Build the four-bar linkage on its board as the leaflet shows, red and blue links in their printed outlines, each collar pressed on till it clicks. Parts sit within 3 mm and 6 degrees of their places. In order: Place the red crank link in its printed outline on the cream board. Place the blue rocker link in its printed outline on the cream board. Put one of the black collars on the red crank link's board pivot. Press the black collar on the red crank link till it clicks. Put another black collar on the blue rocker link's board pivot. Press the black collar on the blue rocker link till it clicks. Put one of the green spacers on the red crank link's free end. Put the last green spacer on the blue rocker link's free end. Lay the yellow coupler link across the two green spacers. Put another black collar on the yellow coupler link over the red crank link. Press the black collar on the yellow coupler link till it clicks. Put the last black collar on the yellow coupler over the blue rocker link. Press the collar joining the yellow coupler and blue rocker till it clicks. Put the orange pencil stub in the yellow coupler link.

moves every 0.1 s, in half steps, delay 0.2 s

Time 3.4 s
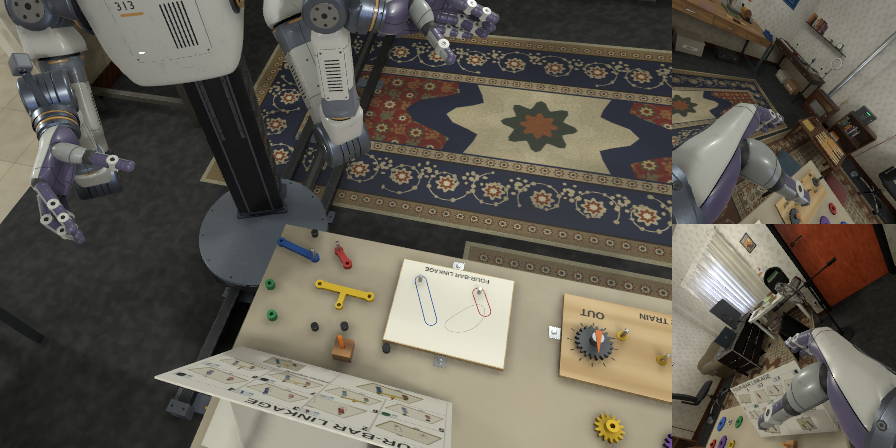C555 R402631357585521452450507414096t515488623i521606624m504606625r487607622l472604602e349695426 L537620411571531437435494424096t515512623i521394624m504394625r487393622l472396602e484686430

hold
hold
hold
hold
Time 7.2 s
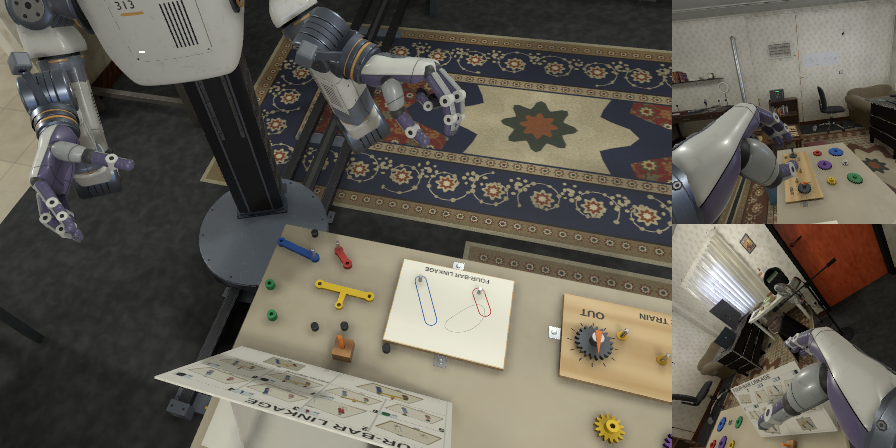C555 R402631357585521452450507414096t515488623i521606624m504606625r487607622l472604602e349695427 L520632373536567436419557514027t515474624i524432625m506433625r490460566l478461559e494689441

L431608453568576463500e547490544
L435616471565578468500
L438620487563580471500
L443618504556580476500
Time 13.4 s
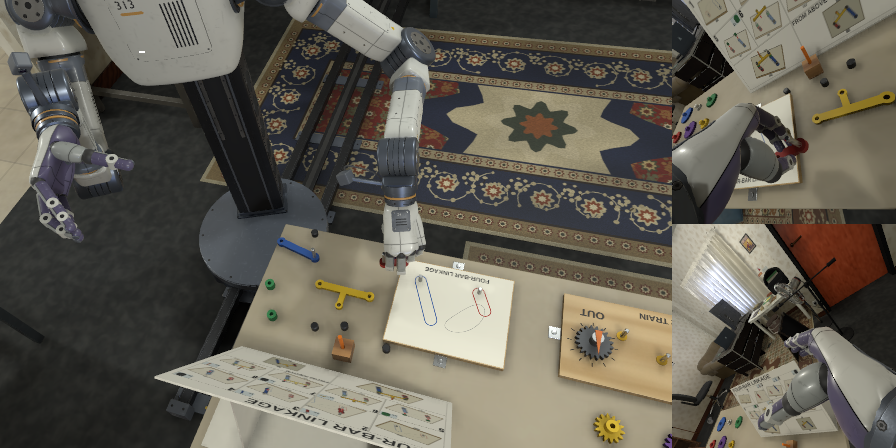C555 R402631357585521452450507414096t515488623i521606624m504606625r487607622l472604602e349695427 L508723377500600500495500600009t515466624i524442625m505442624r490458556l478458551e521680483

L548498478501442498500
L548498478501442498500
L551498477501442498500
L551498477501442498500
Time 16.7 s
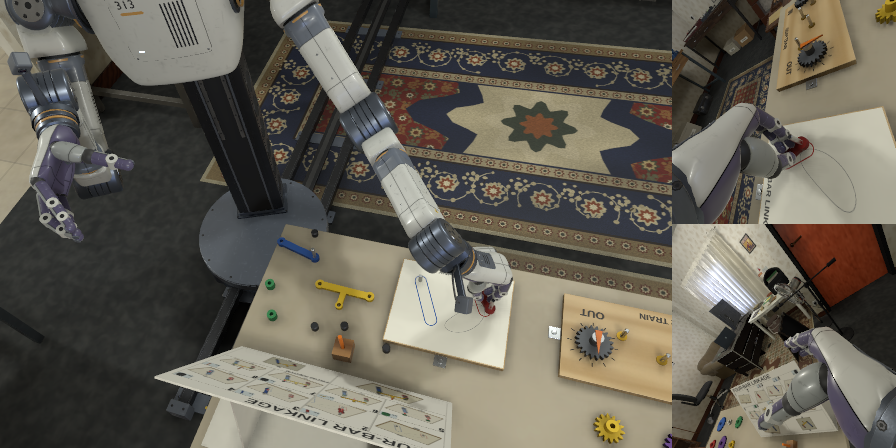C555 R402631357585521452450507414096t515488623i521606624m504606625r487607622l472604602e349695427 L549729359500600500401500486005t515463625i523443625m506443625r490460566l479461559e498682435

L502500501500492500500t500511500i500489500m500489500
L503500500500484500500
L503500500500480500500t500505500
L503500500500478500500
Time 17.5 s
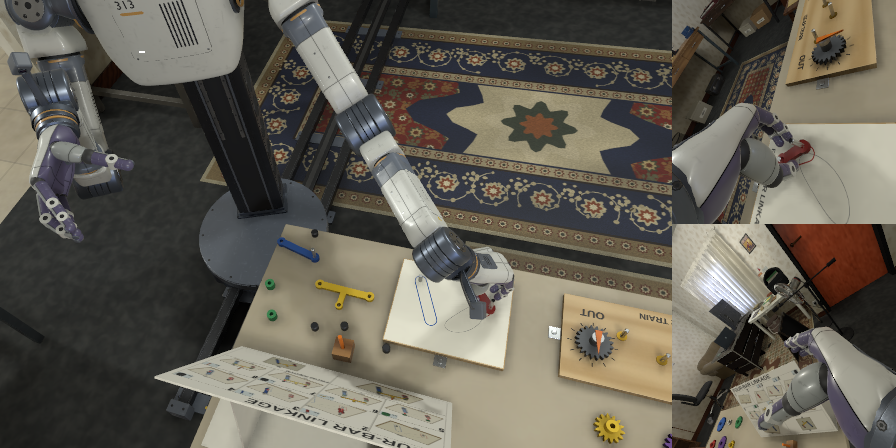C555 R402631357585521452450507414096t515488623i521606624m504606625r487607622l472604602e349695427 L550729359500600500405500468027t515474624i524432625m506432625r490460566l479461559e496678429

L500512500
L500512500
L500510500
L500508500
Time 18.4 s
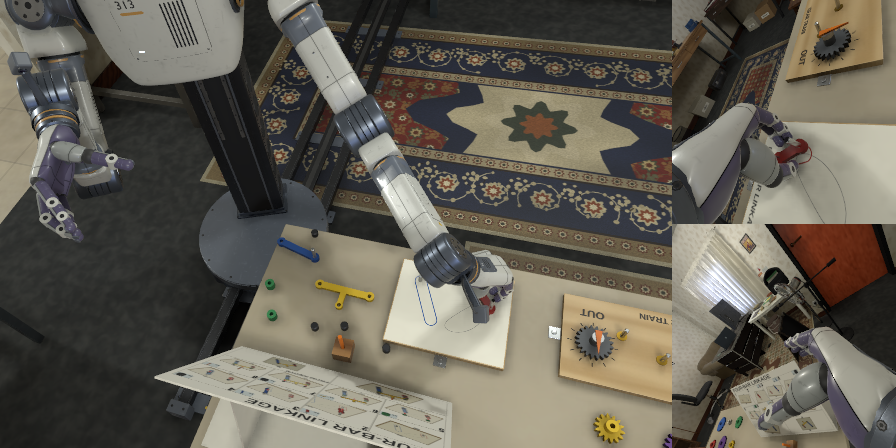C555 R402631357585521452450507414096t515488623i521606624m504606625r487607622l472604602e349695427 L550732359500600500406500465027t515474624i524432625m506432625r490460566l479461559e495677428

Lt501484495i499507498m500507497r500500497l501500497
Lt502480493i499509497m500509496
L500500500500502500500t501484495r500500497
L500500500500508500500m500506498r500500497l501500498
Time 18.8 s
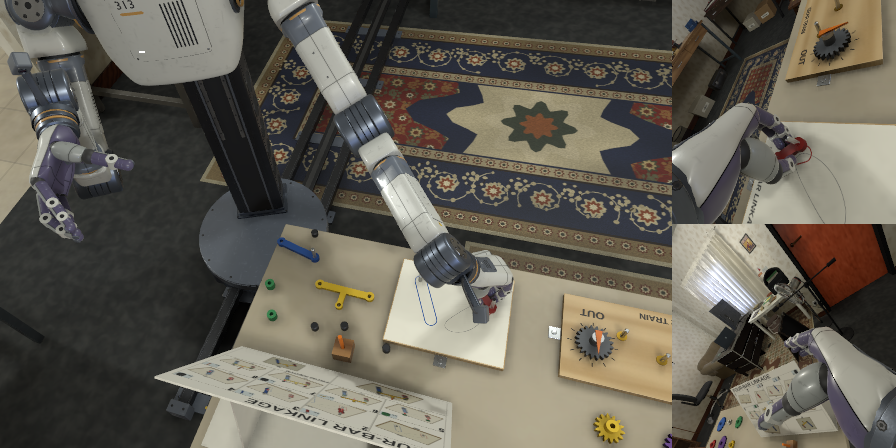C555 R402631357585521452450507414096t515488623i521606624m504606625r487607622l472604602e349695427 L550732359500600500406500465013t516466623i523438625m506438624r490460565l479461558e495677428

L498500499500514500500l500500498
L497500500500522500500r500500497l500500498
L497500500500526500500r500500497l500500498
L497500500498522499500
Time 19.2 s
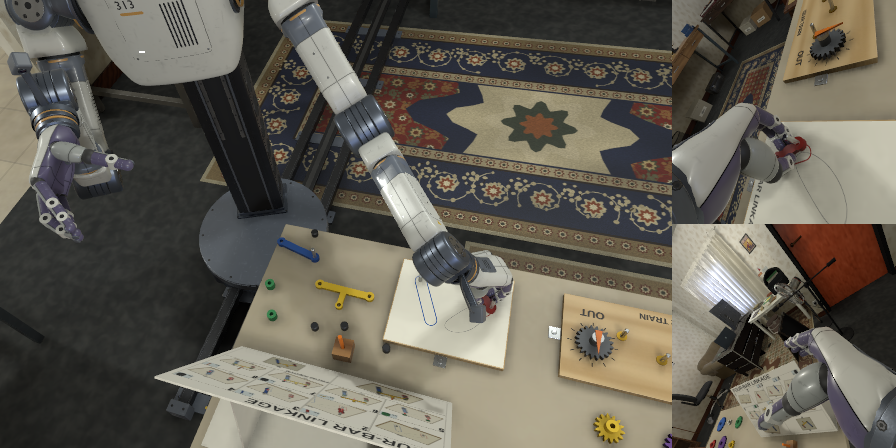C555 R402631357585521452450507414096t515488623i521606624m504606625r487607622l472604602e349695427 L550732359500600500405500470010t516464623i524439625m506440624r490460561l479461555e496678429

L498500499498516499500r500499497l500499498
L498500499500510500500
hold
Lr499499499l500499499
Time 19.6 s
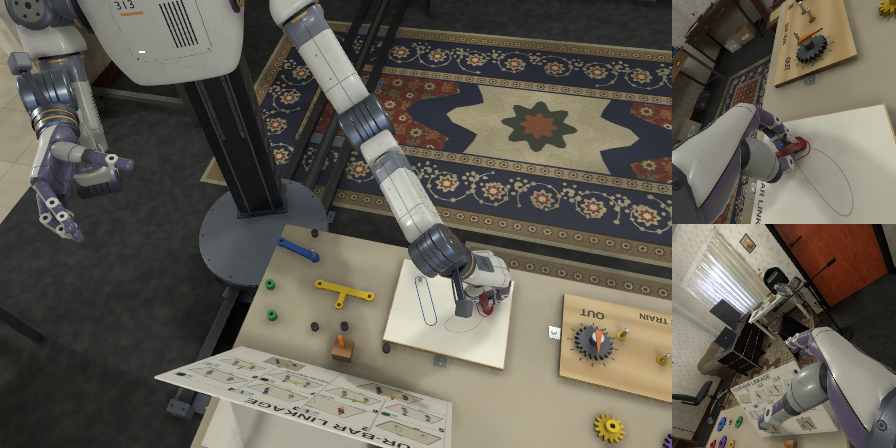C555 R402631357585521452450507414096t515488623i521606624m504606625r487607622l472604602e349695427 L549732359500600500401500485010t516464623i524439625m506440624r490460558l479460553e497682434

hold
hold
L500500500500506500500r500498499l500499499
L500500500500510500500
L500500500500512500500
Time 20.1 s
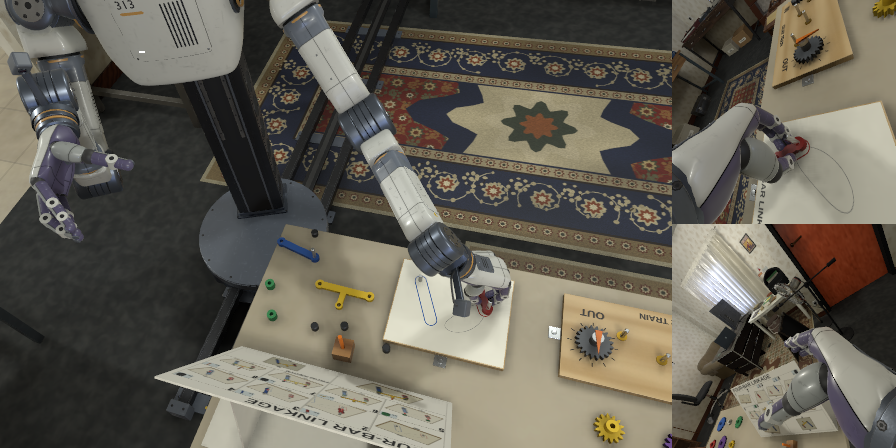C555 R402631357585521452450507414096t515488623i521606624m504606625r487607622l472604602e349695427 L549732358500600500401500487010t516464623i524439625m506440624r490458556l478459551e497682435

L498500499500510500500
L500500500
hold
hold
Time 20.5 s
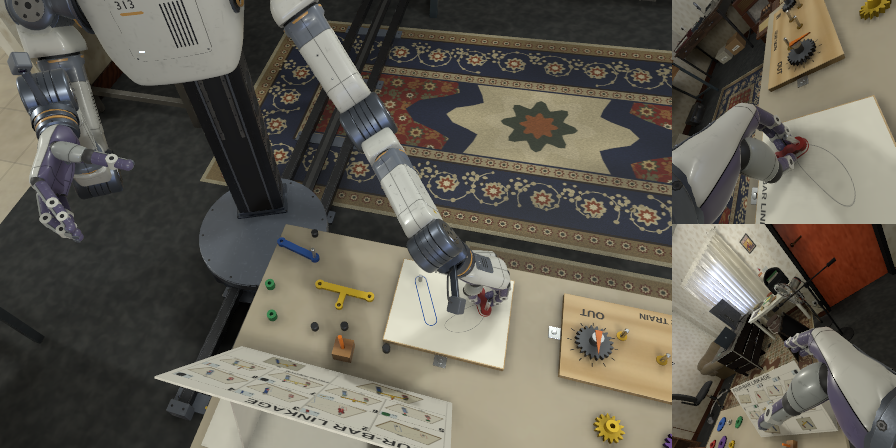C555 R402631357585521452450507414096t515488623i521606624m504606625r487607622l472604602e349695427 L548732358500600500400500494010t516464623i524439625m506440624r490457556l478458551e498683437

L500498500t501489496i499506498m499504498
Lt500496499i500502500m500501500
Lt500501500i500499500m500499500
L500496500t500503500i500497500m501497500
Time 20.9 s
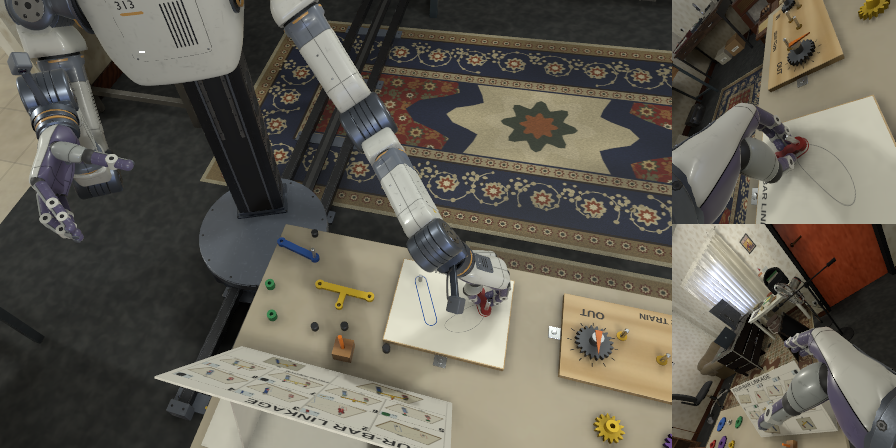C555 R402631357585521452450507414096t515488623i521606624m504606625r487607622l472604602e349695427 L548732358500600500400500495010t516464623i524439625m506439624r490457556l478458551e498684437

L500484500t500504500i500495500m500496500
L499468502i500496500
L491450506t500504500i500498500m500497500r500501502l500501501
L479440509t500504501i500499500m500498501r500502506l501502505
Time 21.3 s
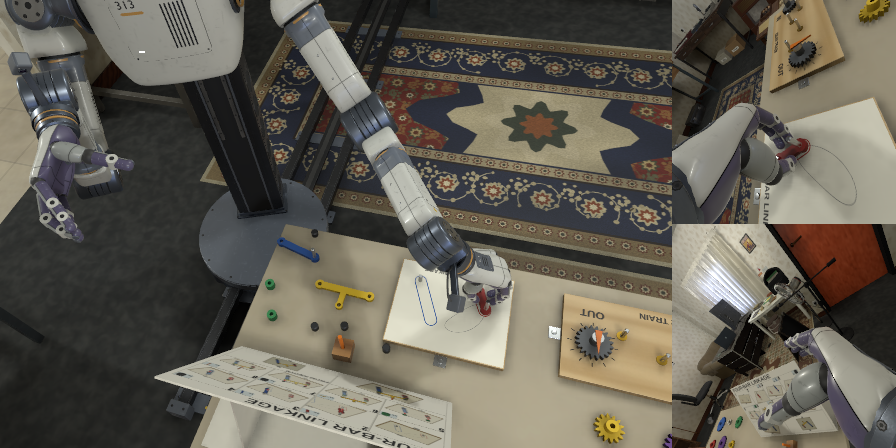C555 R402631357585521452450507414096t515488623i521606624m504606625r487607622l472604602e349695427 L548730358500600500400500495018t516468623i524434625m507436624r490457556l478458551e498683437

L462446515t500504501m500498501r500501504l500502504
L450460518r500503504l501502504
L453482518m500499500r500502504l501501504
L465496514t500501500
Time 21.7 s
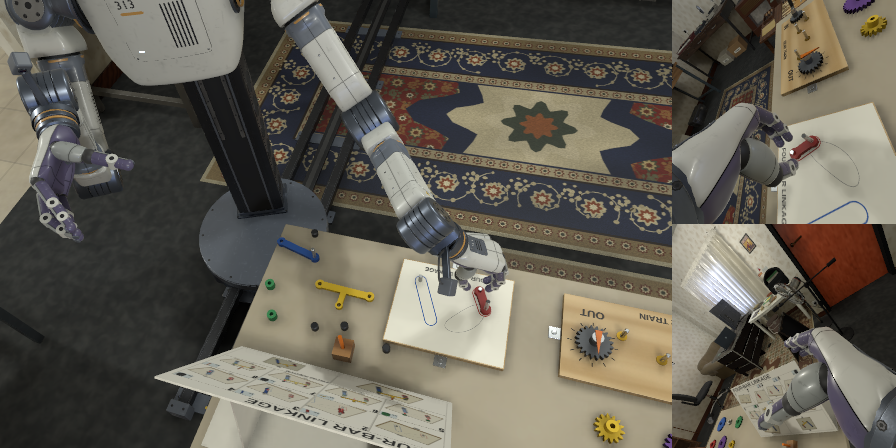C555 R402631357585521452450507414096t515488623i521606624m504606625r487607622l472604602e349695427 L543719361500600500400500494025t515473624i524433625m506433625r490459560l478460555e499685439

L481504509l500500503
L493502503r500500502
hold
Lr500499501
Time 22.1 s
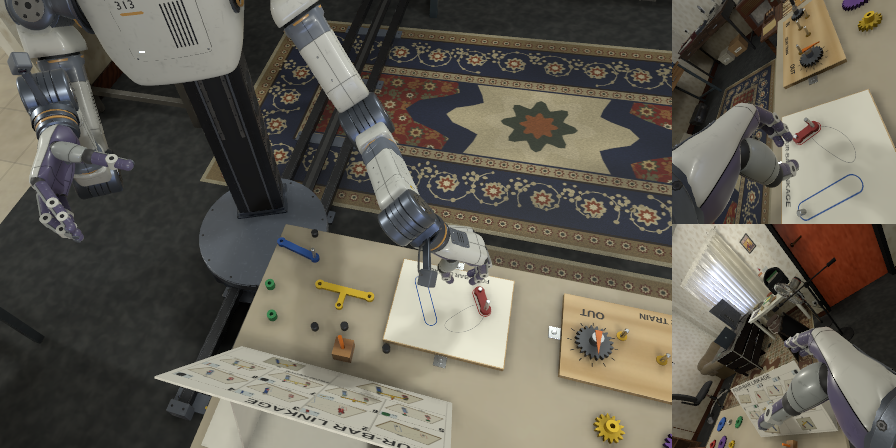C555 R402631357585521452450507414096t515488623i521606624m504606625r487607622l472604602e349695427 L537718363500600500400500495026t515474624i524433625m507432625r490461564l479461559e497688442

Lr500499501
Lt500502500i500497501
Lt499509502i498488503m499507496
Lt499522502i496475502m499521478
Lt500532499i495469498m499523462
Lt500529497i494475496m502512460
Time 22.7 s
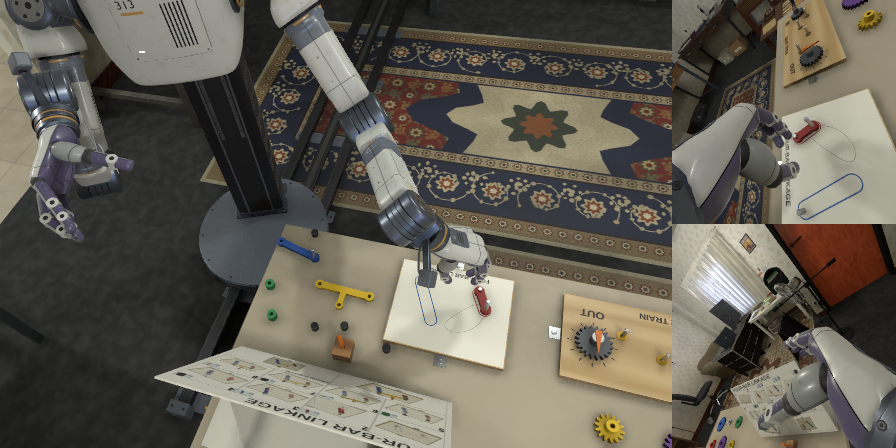C555 R402631357585521452450507414096t515488623i521606624m504606625r487607622l472604602e349695427 L537718363500600500400500495034t515479626i523425627m505437622r490460566l478461559e496688442

Li495486496m501504476
Lm500502490
Lm500501494
Lt501501500m500500496
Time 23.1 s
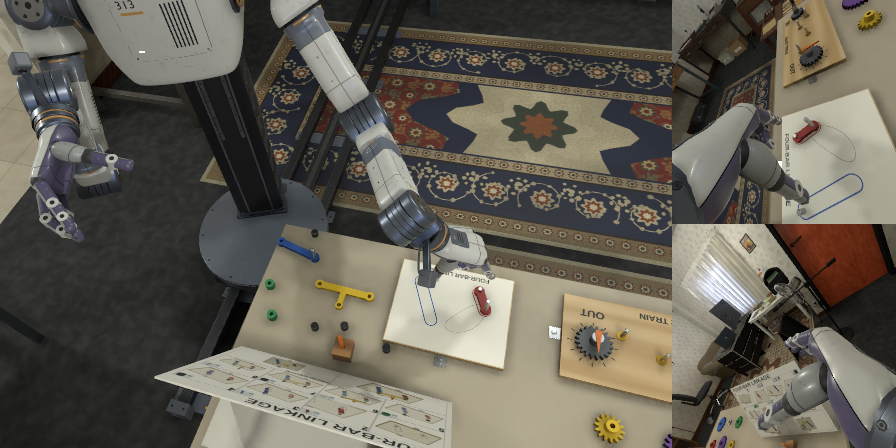C555 R402631357585521452450507414096t515488623i521606624m504606625r487607622l472604602e349695427 L537718363500600500400500495070t515511623i516396624m506456579r490460566l478461559e496688442

hold
hold
hold
L490494503500508500500t500488501i500511500
L477490508500516500500t500487501
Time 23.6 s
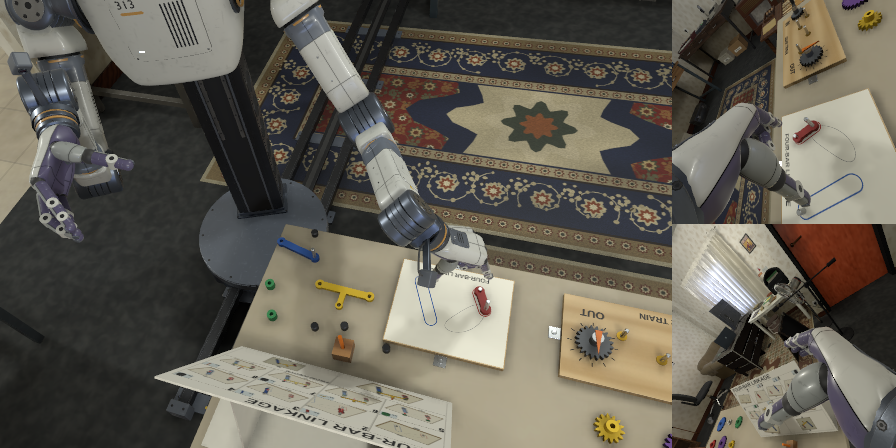C555 R402631357585521452450507414096t515488623i521606624m504606625r487607622l472604602e349695427 L537718363500600500400500495070t515513623i515399625m506457575r490460566l478461559e496688442

L462488515500526500500t500488501i500510499e510516537
L450490521500534500500t500491497i500510488e511520550
L437492526500546500500t500489490i501512482e510522561
L427494529500552500500t500487483i500510485e509522566
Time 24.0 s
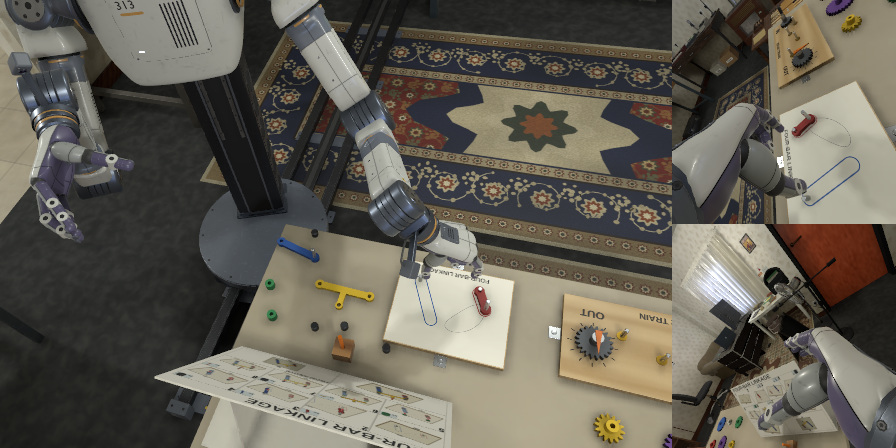C555 R402631357585521452450507414096t515488623i521606624m504606625r487607622l472604602e349695427 L531716365500600500400500508050t516499624i515411625m506457575r490460566l478461559e497690446

L421498532500556500500t500491486i501509493e513520568
L420498533502556501500t501489491i501510498
L421500532500556503500t501490497i501505500
L421500532500558503500t501490499i501505500
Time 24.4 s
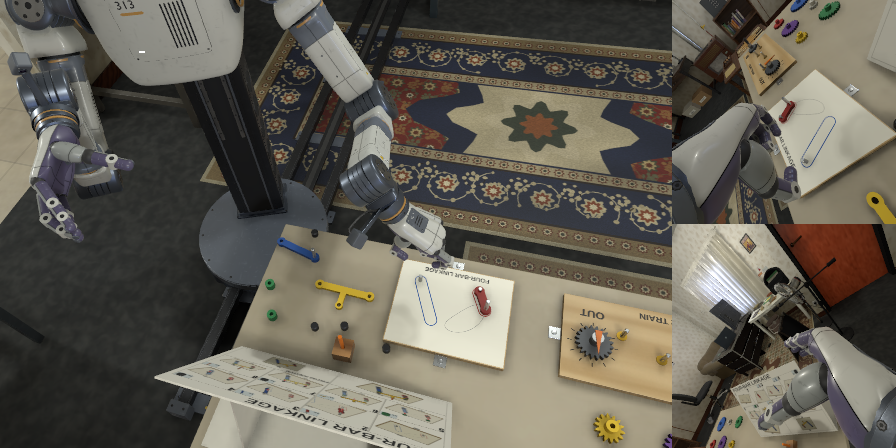C555 R402631357585521452450507414096t515488623i521606624m504606625r487607622l472604602e349695427 L516715372501600500410501543028t516484608i516426608m506457575r490460566l478461559e500694459

L420502533499558502500t499500499i500502499m500500499
L420504533500558500500t500501500i500503500
L422506533500556500500t500501500
L421506532502556501500t501497500
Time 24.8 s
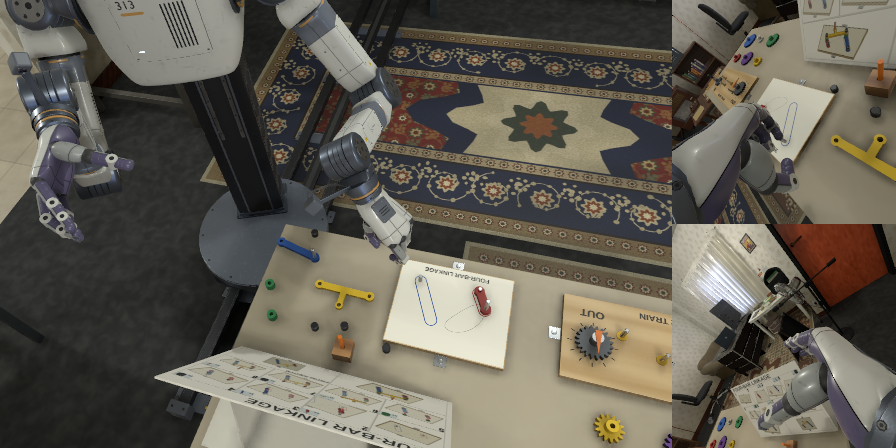C555 R402631357585521452450507414096t515488623i521606624m504606625r487607622l472604602e349695426 L500715378500600500434501575017t516476606i517432607m506457574r490460566l478461559e502696472

L421508532500558503500t500499499i500502499e525484537
L421508532500558503500t500494498i501506497m500500498r500500498l501499498e526480533
L421510532499556502500t500499499i500502499m500500501r500500499l501500500e525480527
L421512532500556500500t501495499i501504499m500500499r500500498l500500499e520484520
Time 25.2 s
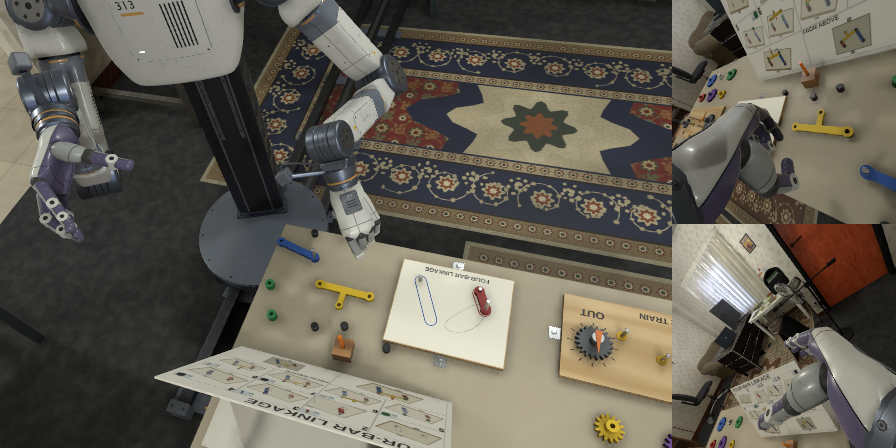C555 R402631357585521452450507414096t515488623i521606624m504606625r487607622l472604602e349695426 L484716385501600500470500595015t517475606i517434607m506457574r490460566l478461559e506694481

L421516532502556501500t500501501i499497501m500500502r500500501l500500501
L421518532500556503500i499497501l500500501
L423522531500556503500t500502501
L426526531499554502500
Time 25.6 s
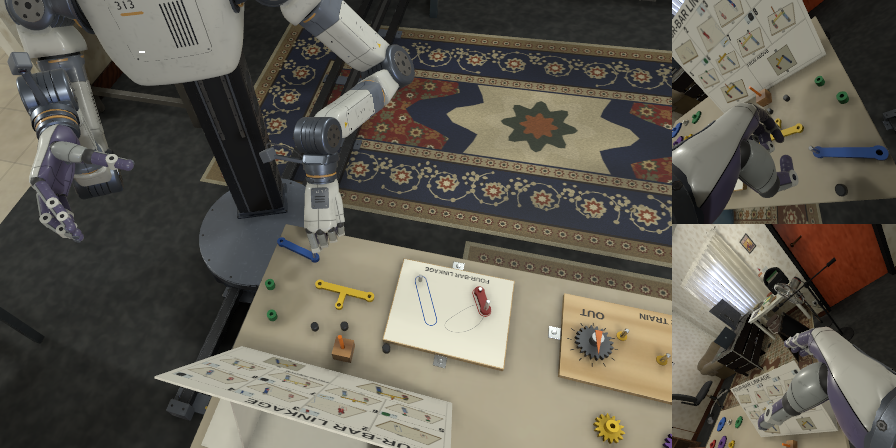C555 R402631357585521452450507414096t515488623i521606624m504606625r487607622l472604602e349695427 L467719392501600500509500600010t517472605i518436607m506457574r490460565l479461559e510691485

L435532525500546500500
L448536522500538500500
L466534513502524501500
L483530507500514503500
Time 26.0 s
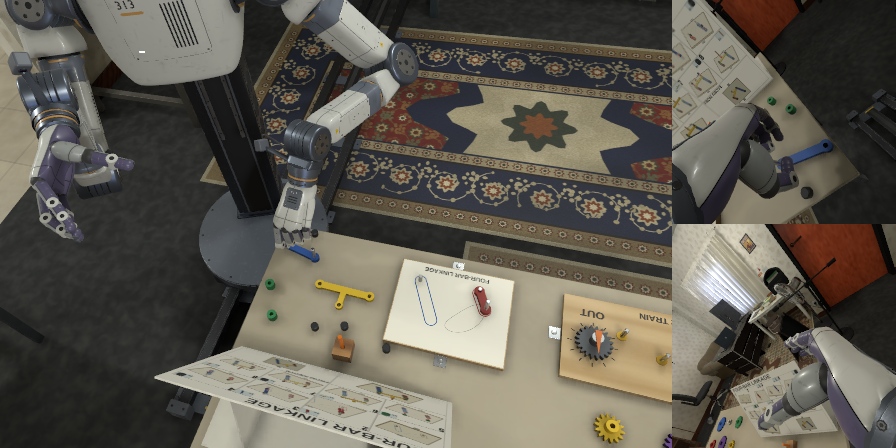C555 R402631357585521452450507414096t515488623i521606624m504606625r487607622l472604602e349695427 L453725398501600500544500590013t517473606i517433607m506457574r490460566l479461560e512689485

L493518503
L499508502
hold
hold
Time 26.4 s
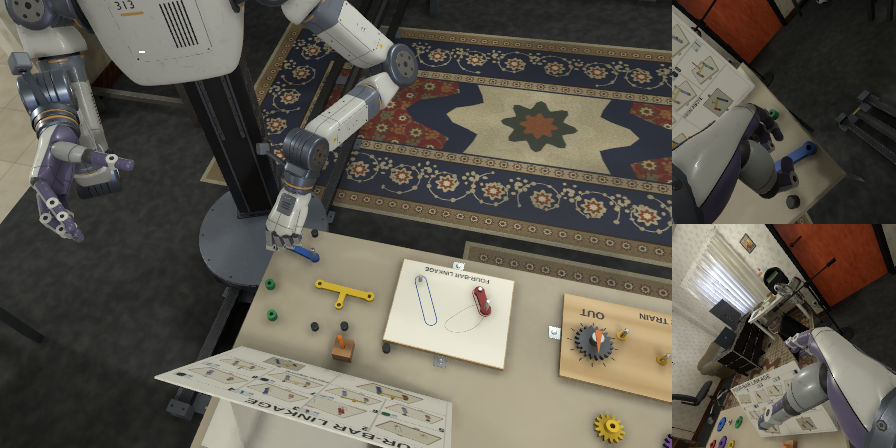C555 R402631357585521452450507414096t515488623i521606624m504606625r487607622l472604602e349695427 L449730399500600500552500586013t517473606i517433607m506457574r490460566l479461560e512689485

L500514500
L502530501
L502540501
L500542500500500497500
L500536500
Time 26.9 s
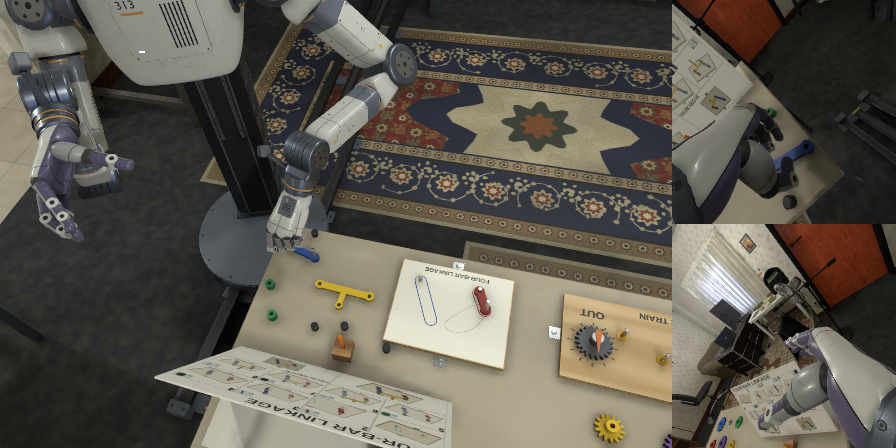C555 R402631357585521452450507414096t515488623i521606624m504606625r487607622l472604602e349695427 L449732399499600500552500586013t517473606i517433607m506457574r490460566l479461560e512690485

L500526500500500500500
L500514500
hold
L499504502
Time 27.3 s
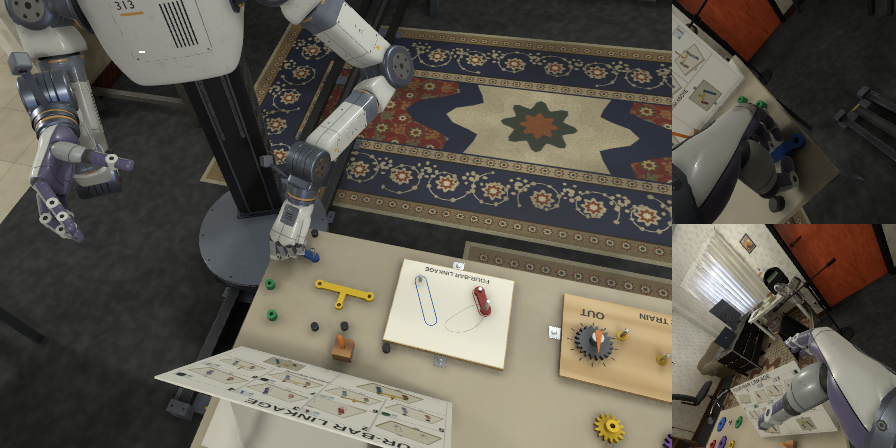C555 R402631357585521452450507414096t515488623i521606624m504606625r487607622l472604602e349695427 L450740399500600500552500586013t517473606i517433607m506457574r490460566l479461560e510691487

Li500499501
hold
Lt500495500i500504501
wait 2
Li500504501
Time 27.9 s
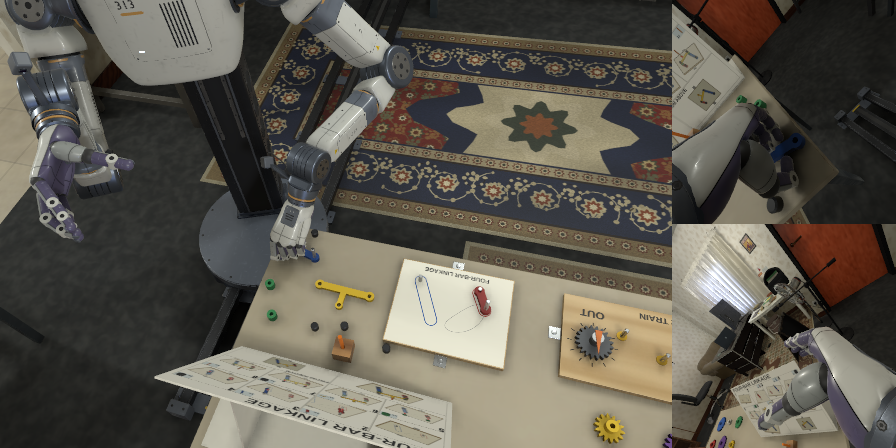C555 R402631357585521452450507414096t515488623i521606624m504606625r487607622l472604602e349695427 L449740399500600500552500586010t517471606i518435607m506457574r490460566l479461560e510691487

Li500504501
Lt500502500i500504500
Lt500504500i500505500
Lt500501500i500501500
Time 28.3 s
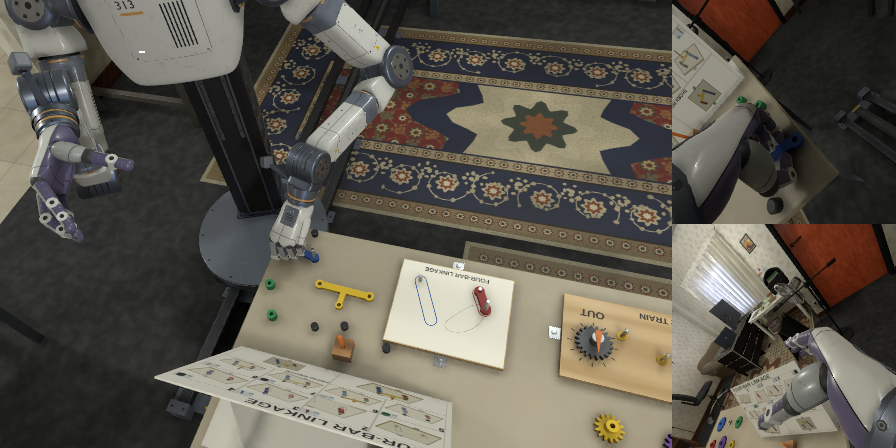C555 R402631357585521452450507414096t515488623i521606624m504606625r487607622l472604602e349695427 L449740399500600500552500586005t517468606i518439608m506457574r490460566l479461560e510691487

Lt501495499i501503499m500500499r500500499l500500499
Lt501490497i501506497m500500497r500500497l500500497
Lt501488496i501509496l501500497
Lt501491496m500500497r500500497
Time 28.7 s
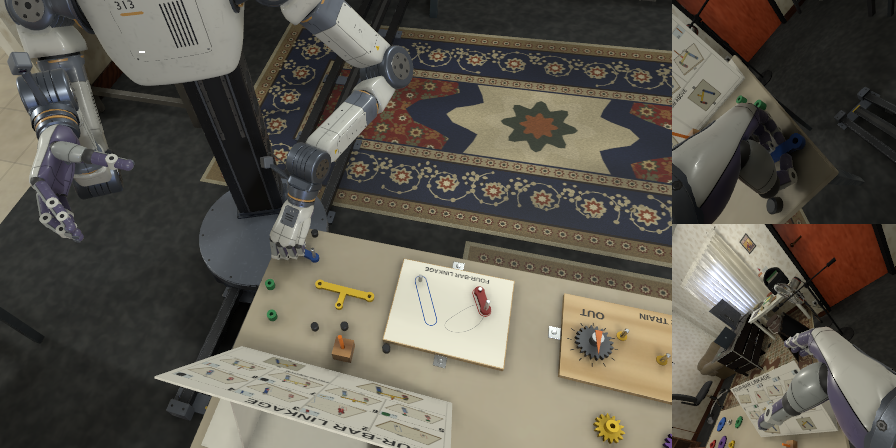C555 R402631357585521452450507414096t515488623i521606624m504606625r487607622l472604602e349695427 L449740399500600500552500586004t517468606i519441607m506457574r490460565l479461559e510691487

L502502501t501490495i502510495m500500497r500500497l501499498
Li502510495m500500497l501500498
L503492500m500500497r500500497l500500498
L506476499500502500500m500500497r500500497l500500498
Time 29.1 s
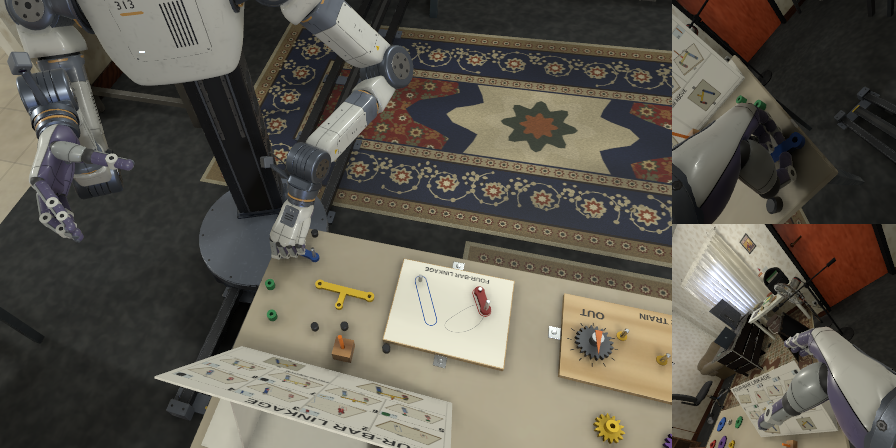C555 R402631357585521452450507414096t515488623i521606624m504606625r487607622l472604602e349695427 L449740399500600500552500586003t518467606i518441607m506457570r490460562l479460556e510691487

L521462491500508500500
L547458479500516500500m500500497r500499498l500499498
L570462467500526500500
L589468458500532500500
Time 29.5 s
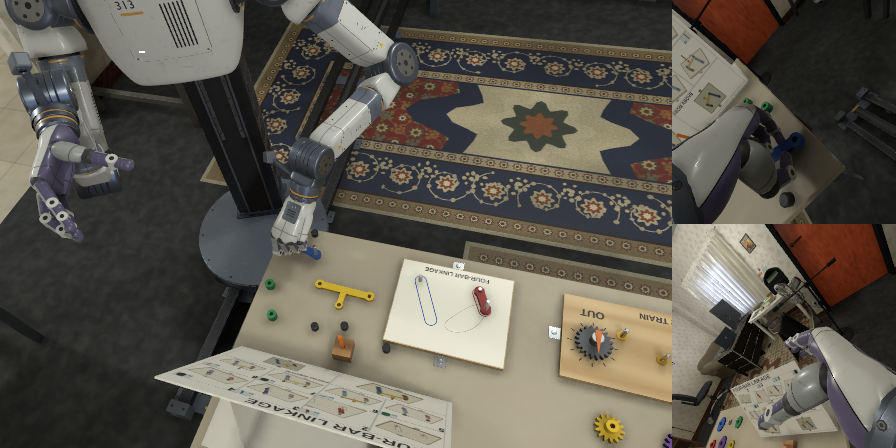C555 R402631357585521452450507414096t515488623i521606624m504606625r487607622l472604602e349695427 L452735398500600500555500584003t518467606i518441607m506457566r490460559l479460553e513689485

L600476453499536502500m500499498r499499498l500499499e553434464
L605480450499538502500e536448467
L604486451499538502500e520466462
L605488450499538502500m500499499r500498499l500499499e507482456
